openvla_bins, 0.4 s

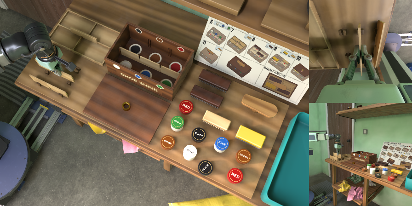R -350 -117 1286, 2 36 93, -46 83 -31, 3. Base. Camera 1236, -2 -36 -93

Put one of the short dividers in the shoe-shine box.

163 107 89 129 144 168 0 128 128 128
